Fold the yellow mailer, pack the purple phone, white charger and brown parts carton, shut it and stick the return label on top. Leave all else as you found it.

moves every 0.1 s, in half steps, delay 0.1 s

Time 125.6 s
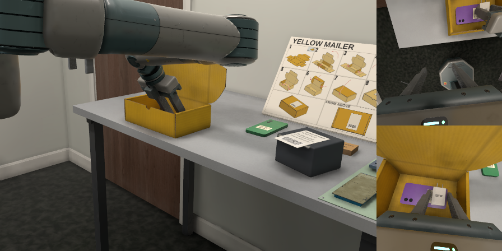C518 R495595555539583540572500431053e524522466 L419558558500600500573500432083e342479593

R499450497
R499434497
R501424498
R499418496500500500540
R488404485500500500540
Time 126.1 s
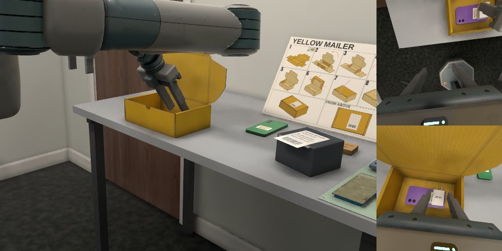C518 R495583555539583540572500431053e525514466 L419558558500600500573500432083e342479593

R475390470500500500540
R462374459500498500519
R462366453
R481368445
R512380436
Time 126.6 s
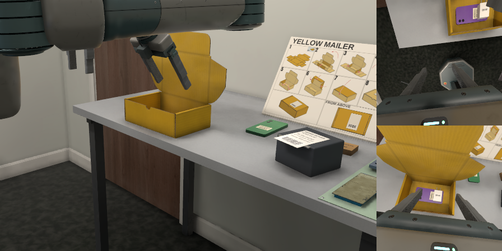C518 R490562550539583541573500431110e526502465 L419558558500600500573500432083e342479593

R558414431500498500500
R597450428
R625480429
R635492431
R638498432
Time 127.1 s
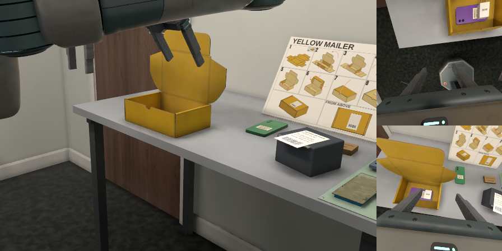C518 R502545537538583541573500432110e534492447 L419558558500600500573500432083e342479593

R638498432500500500500
R638498432500498500500e525514369
R636498433
R638498434
R636498433
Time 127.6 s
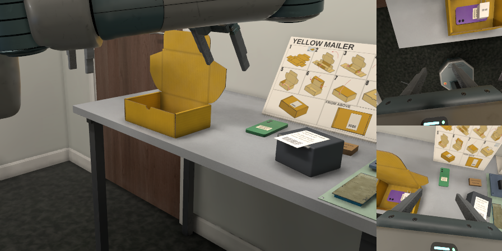C518 R534545522537583542574500433110e542496413 L419558558500600500573500432083e342478593

R638498434
R638496434501500498500
R638498434
R636498433501498498500
R636500433e493508447
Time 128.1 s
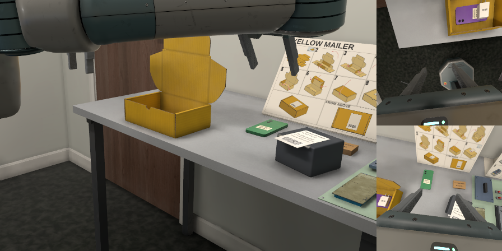C518 R563545508537583542575500433110e541500394 L419558558500600500573500432083e342478593

R635504437e494506458
R627530452
R614560470501500498500
R591596496
R566620517501498498500
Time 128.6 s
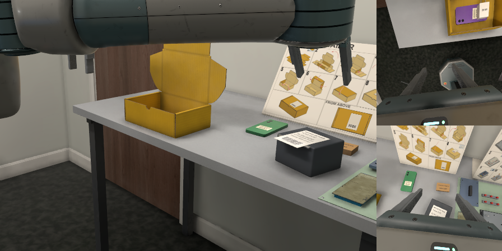C518 R591552498536583542575501434110e541504389 L419558558500600500573500432083e342479593

R546634533
R536634536
R529618533
R520594526
R510558519
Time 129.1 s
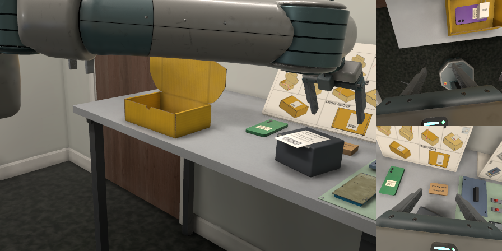C518 R601578504536583543576501435110e542515398 L419558558500600500573500432083e342478593

hold
hold
hold
hold
hold
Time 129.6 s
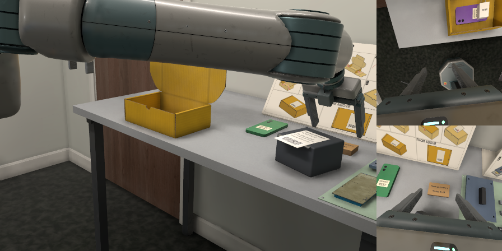C518 R602583506536583543576500435110e542517400 L419558558500600500573500432083e342478593

hold
hold
R495498502
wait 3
R498496499
hold
hold
R507516509
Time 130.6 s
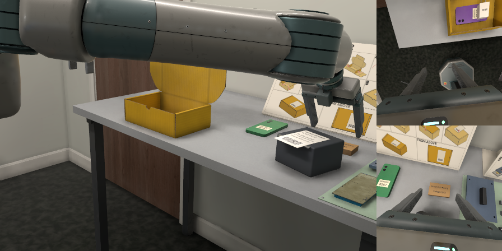C518 R602583506536583543576500435110e542517400 L419558558500600500573500432083e342478593

R516534521
R525554530
R528558535
R525558530
R521548524
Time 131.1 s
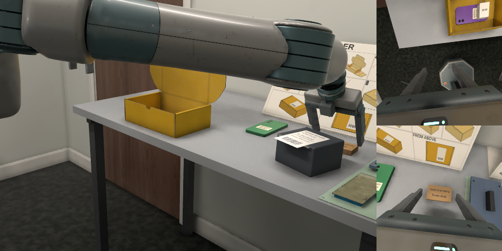C518 R606592511536583543576501435110e542521407 L419558558500600500573500432083e342478593

R512532515
hold
R501502503
R500498500498500499493
R498498499
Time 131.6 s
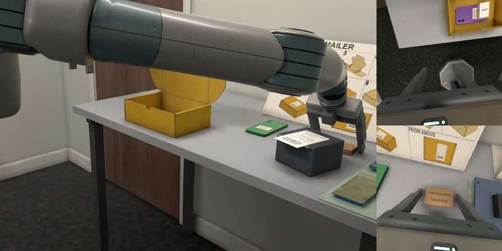C518 R609598514536583543576500435109e541524413 L419558558500600500573500432083e342478593

hold
R498498499500500500493
hold
R498496499500500500493
hold
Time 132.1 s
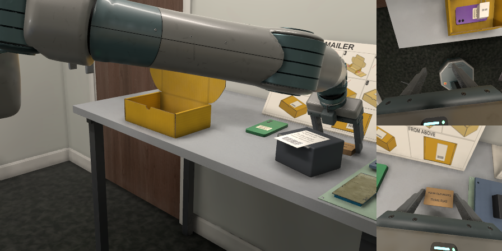C518 R609598514536583542576500435090e541524414 L419558558500600500573500432083e342478593

R496496499500500500493
hold
R498498499501500498493
R498498499
hold
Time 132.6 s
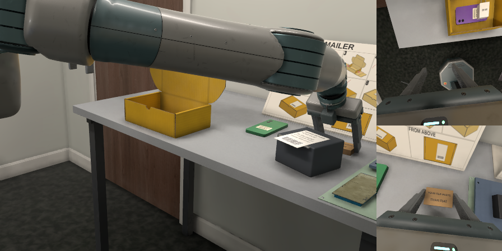C518 R609598514536583542576500435088e541524414 L419558558500600500573500432083e342478593

R498498499500500500500
hold
hold
hold
R496480494
R491462490
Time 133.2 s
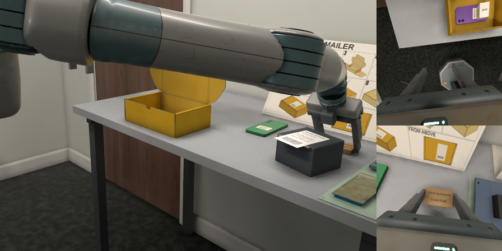C518 R609598514536583542576500435088e541524413 L419558558500600500573500432083e342478593

R486438485
R478424484500502500500
R447420494499510504500
R413424507497522508500
R380426521496530511500
